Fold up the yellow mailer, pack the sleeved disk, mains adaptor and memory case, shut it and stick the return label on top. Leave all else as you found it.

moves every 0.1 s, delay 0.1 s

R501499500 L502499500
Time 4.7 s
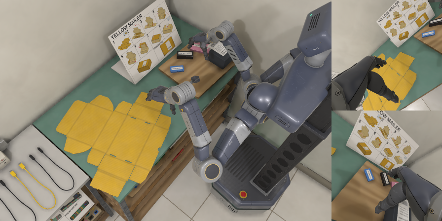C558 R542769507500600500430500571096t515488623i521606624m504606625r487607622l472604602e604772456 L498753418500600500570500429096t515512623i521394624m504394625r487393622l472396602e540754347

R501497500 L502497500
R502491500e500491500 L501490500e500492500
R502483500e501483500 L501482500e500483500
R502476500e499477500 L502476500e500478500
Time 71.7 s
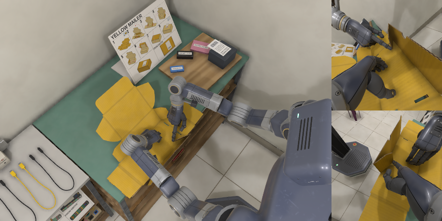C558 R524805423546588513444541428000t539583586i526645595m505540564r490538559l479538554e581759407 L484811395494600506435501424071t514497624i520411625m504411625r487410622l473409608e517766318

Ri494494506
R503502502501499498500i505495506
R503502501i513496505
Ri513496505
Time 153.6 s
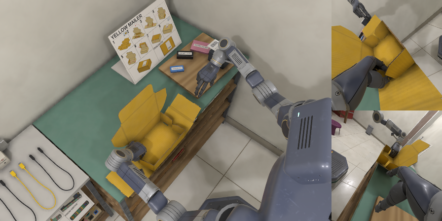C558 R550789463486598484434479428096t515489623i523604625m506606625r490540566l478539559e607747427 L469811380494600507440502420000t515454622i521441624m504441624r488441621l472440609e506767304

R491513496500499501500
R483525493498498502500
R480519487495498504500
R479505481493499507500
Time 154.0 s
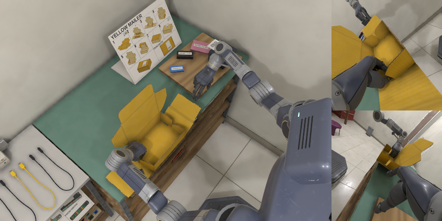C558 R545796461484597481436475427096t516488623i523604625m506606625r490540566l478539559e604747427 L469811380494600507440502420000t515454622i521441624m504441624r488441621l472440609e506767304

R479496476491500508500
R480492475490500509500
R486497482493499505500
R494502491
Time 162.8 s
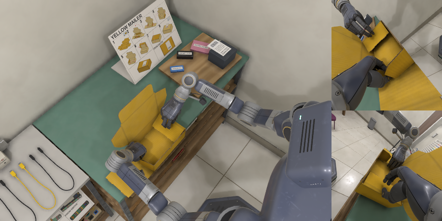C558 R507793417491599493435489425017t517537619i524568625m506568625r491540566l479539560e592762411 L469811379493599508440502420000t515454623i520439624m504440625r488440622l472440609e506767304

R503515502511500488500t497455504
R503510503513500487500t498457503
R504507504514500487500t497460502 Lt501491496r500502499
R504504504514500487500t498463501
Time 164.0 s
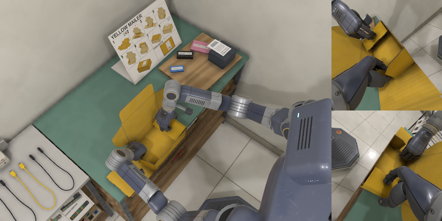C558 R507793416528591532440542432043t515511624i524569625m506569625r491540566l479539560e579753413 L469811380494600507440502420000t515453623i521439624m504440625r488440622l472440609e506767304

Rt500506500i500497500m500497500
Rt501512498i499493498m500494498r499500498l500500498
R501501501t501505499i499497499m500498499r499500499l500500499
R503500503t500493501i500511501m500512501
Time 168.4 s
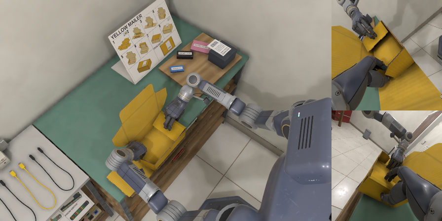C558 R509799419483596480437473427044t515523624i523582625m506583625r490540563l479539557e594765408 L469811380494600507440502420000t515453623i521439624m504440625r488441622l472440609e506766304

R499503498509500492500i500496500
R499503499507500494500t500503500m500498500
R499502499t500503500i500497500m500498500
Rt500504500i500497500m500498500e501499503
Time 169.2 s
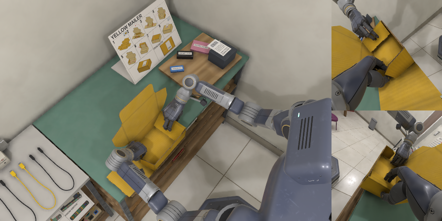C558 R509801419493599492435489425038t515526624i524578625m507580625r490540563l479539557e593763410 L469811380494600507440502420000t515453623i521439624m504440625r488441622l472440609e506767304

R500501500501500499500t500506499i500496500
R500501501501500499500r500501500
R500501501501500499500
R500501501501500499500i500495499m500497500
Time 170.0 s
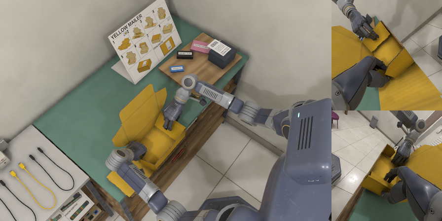C558 R509801420495600494434492425033t516529623i524576625m507578625r490541563l479539557e593763411 L469811380494600507440502420000t515453623i521439624m504440625r488441622l472440609e506767304

R500501502501500500500i499495500
R500500502499500501500t499503499m500496499
R501500503497500503500t499504499i499494499m500495499
R501499503495500505500i499494499
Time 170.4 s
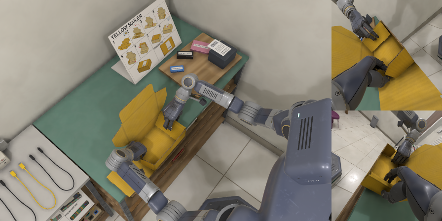C558 R510801420495600494435492425031t515531624i524576625m506577625r490541562l479539556e593762411 L469811380494600507440502420000t515453623i521439624m504440625r488441622l472440609e506767304

R501499503493501506500
R502498503493501506500
R502498502494500506500t499503499i500495499
R502499502494500506500
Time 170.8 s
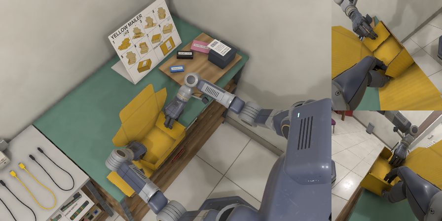C558 R510801421487598485435480426027t515533623i524574625m506575625r490541562l479539556e594763410 L469811380494600507440502420000t515453623i521439624m504440625r488441622l472440609e506767304

R502499502493500506500
R502499502493500506500t500502500
R502498502493500506500
R501499502495500504500i499495500m500497500
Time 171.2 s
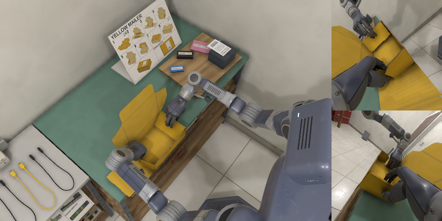C558 R510800421478595476438468429026t514534623i524573625m506574625r490541562l479539556e595764409 L469811380494600507440502420000t515453623i521439624m504440625r488441622l472440609e506767304

hold
R500499500t501503499
Ri499494499m500496499
hold
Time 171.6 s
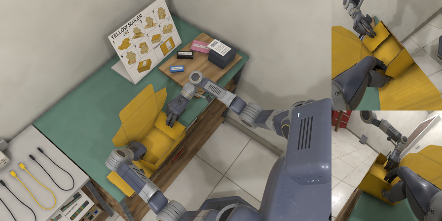C558 R510800422475593472439462430025t514533623i524573625m506574625r490541562l479539556e595764409 L469811380494600507440502420000t515453623i521439624m504440625r488441622l472440609e506767304

R499501499504500496500
R498502497510500491500
R496503496513500489500
R496504495514500488500t500504499i500495499
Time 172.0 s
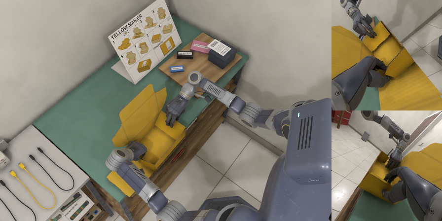C558 R510800421481596478437471428023t515534623i524571625m506572624r490541562l479539556e594764410 L469811380494600507440502420000t515453623i521439624m504440625r488441622l472440609e506767304

R496505495514500488500t500506499
R497505496513500489500t500508498m500498500
R497505495513500489500t501509498i500496500m500498500l500501499
R497504495512500489500t501510497m500497499e491492505
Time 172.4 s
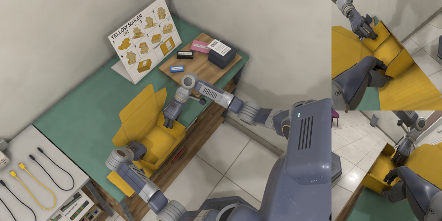C558 R510801421498600498434497425021t515534623i524569624m506570624r490541562l479539556e592762411 L469811380494600507440502420000t515453623i521439624m504440625r488441622l472440609e506767304

R497504496508500492500t501511496i499495499m500497499r500500499e493493505
Rt501514496m500497500
R499503497501499499500t501515495i499496499
R499502498t501515495i500496499m500498500
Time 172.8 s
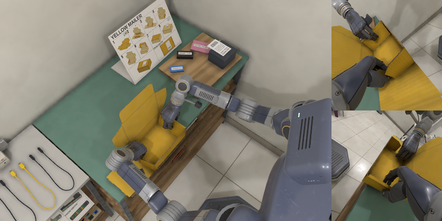C558 R509801421509599510435513426017t515535623i523566624m506567623r490541561l478540555e590760413 L469811380494600507440502420000t515453623i521439624m504440625r488441622l472440609e506767304

Rt501516494i500494499m500497499l501500499
R499502498t501517494m500496499r500501499
Rt501518494i499493499
Rt502519493i499492498m500495498
Rt502521492i498491498m500494498r500500499
Rt502522491i498490497m500493497l500500499
Rt502523491m499492498
R500502498496500503500t502524490i499489497
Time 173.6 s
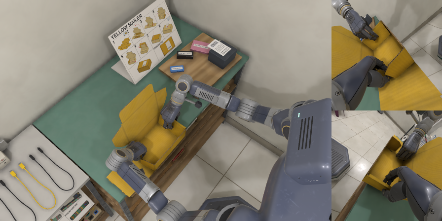C558 R510801421509599511435514425016t515536623i523566624m506567624r490541560l479540554e590759413 L469811380494600507440502420000t515453623i521439624m504440625r488441622l472440609e506767304

R501501500491500507500t502525489m499492497r500501499
R501500500488500510500t503526489i499488497m500491497l500501499
R501500500488500510500
R500499500490500509500t503526489i498486496m500490496
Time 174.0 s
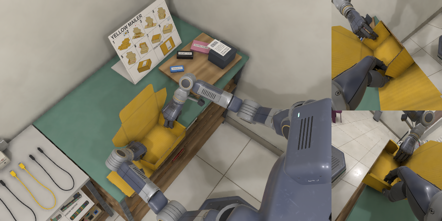C558 R510801422500600500434500425014t514538623i524566625m506567624r490542559l479540553e592761412 L469811380494600507440502420000t515453623i521439624m504440625r488441622l472440609e506767304

R500499499491500508500t503526488i498485495m500489495r499500499
R500498499492500507500
R500498499493499506500t503526487i498484494m499487495
R500498499493499505500t504527487i497483494
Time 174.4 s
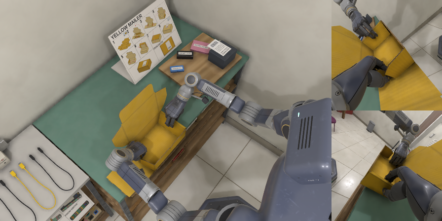C558 R510801422488598487435483426012t515539622i524566625m507567625r490542558l478541553e594763410 L469811380494600507440502420000t515453623i521439624m504440625r488441622l472440609e506767304

R500498499493500505500t504527486m499486494l500500499
R500497499494500506500t504528485i498482493r500501499
R500498499494500506500i498481493m500485493
R500498500495500504500
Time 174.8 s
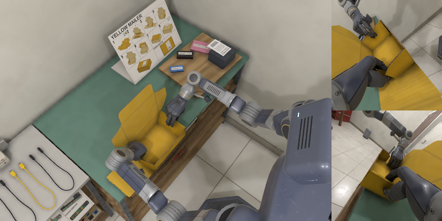C558 R510800422481596478437471428011t514541622i523566625m506567625r490542558l478541552e595764410 L469811380494600507440502420000t515453623i521439624m504440625r488441622l472440609e506767304

Rt505528485i497479492m499483492r500500499
hold
R499499498t505529484i497478491m499482491
hold
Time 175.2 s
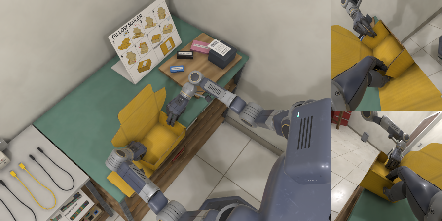C558 R510800422478594475438466429010t514542621i524566625m506567625r490543557l478541552e595764410 L469811380494600507440502420000t515453623i521439624m504440625r488441622l472440609e506767304

hold
Ri498481493m498485493l500501499
Rt505530484i498483493m498487494
hold
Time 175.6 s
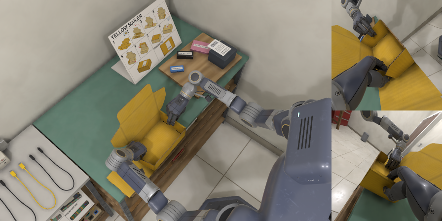C558 R511800422478594475438466429004t515543621i523561624m507562623r490543557l478541551e595764410 L469811380494600507440502420000t515453623i521440624m504440625r488441621l472440609e506767304

hold
hold
hold
R498503497504500497500t505527485i498483493m500487494r500501499
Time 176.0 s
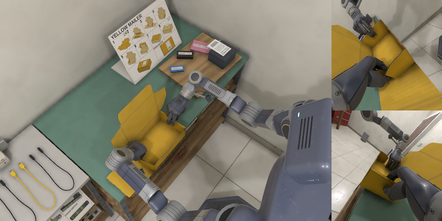C558 R511800422478594475438466429004t514544621i522562624m506563623r490543556l478542551e595764410 L469811380494600507440502420000t515454623i521440624m504440625r488441621l472440609e506767304

R497507496508500494500t503520491i499487495m500490496
R497509496507500494500t503515494i499489496m500493497
R498510496504499496500t502512495i500492497m499495498
R498515497t502510496i500493498m499497499
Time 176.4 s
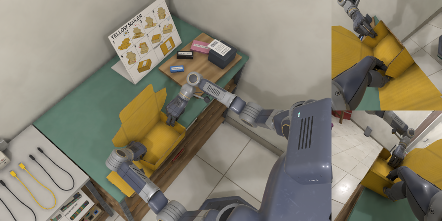C558 R510801422484597483436477427004t514543622i523561624m506562623r490544556l478542551e594764410 L469811380494600507440501420000t515454623i521440624m504440625r488441621l472440609e506767304

R498518497501500498500t501508497i500494498m500498499
R499517497t502510496i499496499
Rt502509497
hold
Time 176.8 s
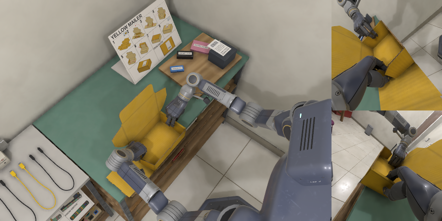C558 R510802422484597485436478426005t515542622i523562624m506563623r490544556l478542551e594764410 L469811380493600507440501420000t515454623i521440624m504440625r488441621l472440609e506767304

Rt501508497i499496499
Rt502512496i499494499m500496499r500499500 Lt501494497
R499515496t504524488i498488496m499490496r500499501l501499501 L501510499t500498499i500501500m500501500
R499514496t505533481i498483493m499486493 L501509501t500501500i500499500m500499500r500499500l500499500
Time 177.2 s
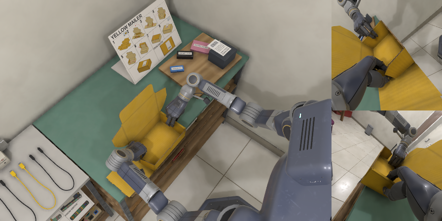C558 R510802422483597485437478426005t515542622i523562624m506563623r490543556l478542551e594764410 L469811380493600507440501420000t515454623i521440624m504440625r488441621l472440609e506767304

R498513496i498483493m499486493 L501508503t500501500i500497500m500497500r500497500l500497500
R498512496t506533480i498482493m499485493r500501500 L501507504499500500500t500503500i500495501m500496500r500496500l500496500
R498511496i497483493l500501500 L502505504t500504500i500494501m500495500r500495500l500495500
L502503504t499520501i500482502m500488501r500489500l500490500
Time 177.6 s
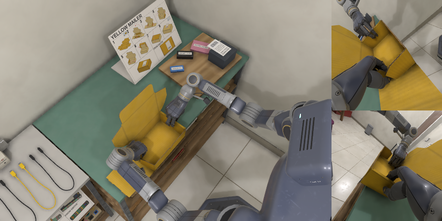C558 R510802423484597485436478426004t515543621i524561624m506562623r490543556l478541551e594764410 L470811381493600506440500420005t516458623i520439623m504437625r488438621l472436609e506766305

L502501505500500500500t499533500i500469501m500483500r500483500l500484501
L502499504t500543498i501460499m500481500r500479500l499479500
L502498502t501538496i501466496m500487500r500486500l500485500
L501496501t501525496i500490499r500492500
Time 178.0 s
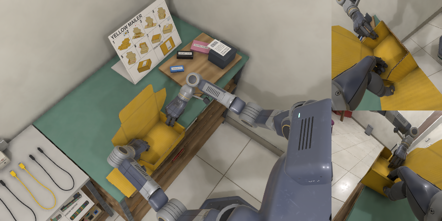C558 R510802422484597485437478426003t515544621i522562624m505562623r490543556l478542551e594764410 L471811383493600505440500420070t515495623i521403624m504417625r488417622l472415610e506766306

L501494501t500497501i500509502r500498500
L501491501t499486503i500516503
L501484499t499485503i500514502
L501477498e495497497
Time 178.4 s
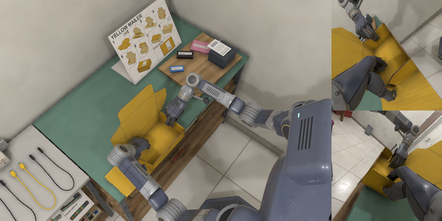C558 R510802422484597485436478426003t515544621i522562624m505562623r490543556l478542551e594764410 L471807383493600505440500420072t515498623i521408625m504414625r488413622l472411609e506766306

L500472497
L500470497
L501471496500497499500
L501475494500494499500
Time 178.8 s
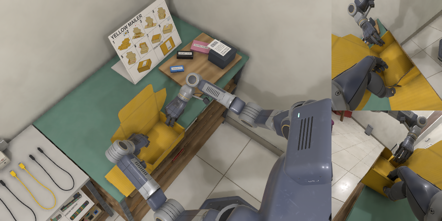C558 R510802422484597485436478426003t515544621i522562624m505562623r490543556l478542551e594764410 L471795382493600506441500420064t515493624i521414626m504414625r488413622l472412609e504765305

L502483489501486499500
L503490485503478499500
L503495482503473498500
L503498481503470497500
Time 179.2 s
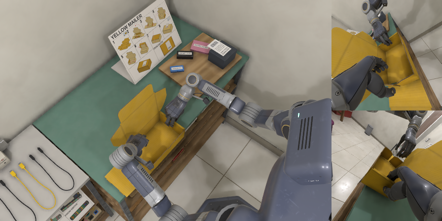C558 R510802422484597485436478426003t515544621i522562624m505562623r490543556l478542551e594764410 L473788377493600507463504407064t515493624i521414626m504413625r488413622l472412609e508769301

L503499480504469498500
L503499480504469498500
L504499481503469498500
L504499481503469498500
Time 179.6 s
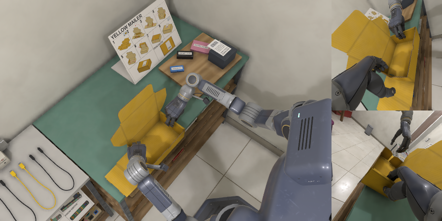C558 R510802422484597485436478426003t515544621i522562624m505562623r490543556l478542551e594764410 L474787368493599509510510401064t515493624i521414626m504413625r488413622l472412609e522778293

L503499481503469498500
L503500481503470498500
L503505484503475498500
L502511488502481498500
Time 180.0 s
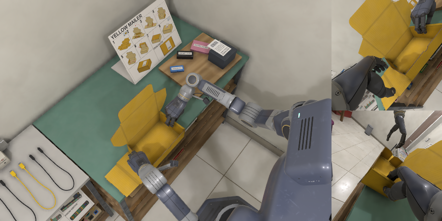C558 R510802422484597485436478426003t515544621i522562624m505562623r490543556l478542551e594764410 L476787360491599510553513416064t515493624i521414626m504413625r488413622l472412609e535782287

L501520493501488499500
L501526497500495500500
L500530499500498500500
L500529500
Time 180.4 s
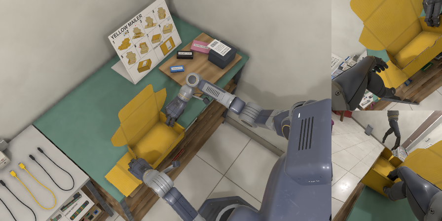C558 R510802422484597485436478426003t515544621i522562624m505562623r490543556l478542551e594764410 L476796357491599510565514425064t515493624i521414626m504413625r488413622l472412609e544783282

L500519499
hold
hold
hold
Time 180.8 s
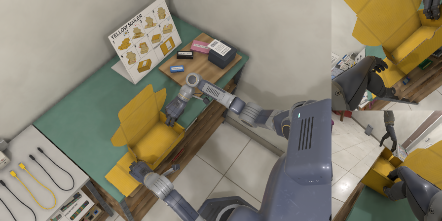C558 R510802422484597485436478426003t515544621i522562624m505562623r490543556l478542551e594764410 L476802357491599511565514426064t515493624i521414626m504413625r488413622l472412609e548783280

hold
hold
L499500499
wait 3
L502500508500502500500t500494500i500504500m500505500r500505500l500503500
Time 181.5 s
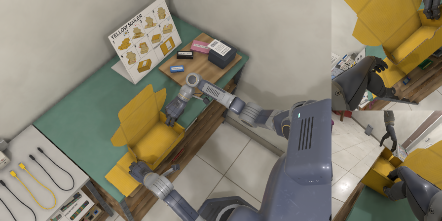C558 R510802422484597485436478426003t515544621i522562624m505562623r490543556l478542551e594764410 L476802357491599511565514426064t515493624i521414626m504413625r488413622l472412609e548783280

L505500515500503500500
L510501517500503500500i500504500m500505500r500505500l500503499
L515501516t500495500i500504500m500505500r500505500l500503499
L516500516500500500500i500504500m500505500r500505500l500504500
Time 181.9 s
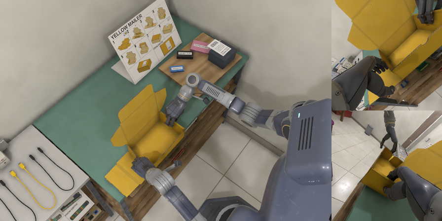C558 R510802422484597485436478426003t515544621i522562624m505562623r490543556l478542551e594764410 L479802363491599511563514423054t515487624i521418626m504419625r488419622l473416609e546783281

L516500516t500496501i500505500m500505500r500505500l500506500
L514501514t500496500i500505500m500505500r500505500l500506500
L511501512t500496500i500506500m500505500r500505500l500505500
L508501510t500496500i500506500m500505500r500505500l500505500
